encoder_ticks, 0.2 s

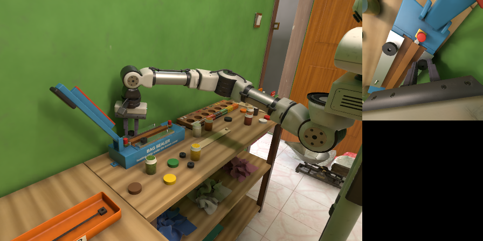R joints 6 102 -89 71 93 -93 107, 805 304 83, 13 -3 -99, 67 74 7, 25. Torso joints 511. Base. Camera 149 743 495, 61 -67 -42, -73 -68 4
2115,3206,1038,2850,3109,988,3270,25,511,0,0,2048

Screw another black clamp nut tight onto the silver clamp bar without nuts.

2120,3203,1046,2857,3103,991,3398,14,511,0,0,2048
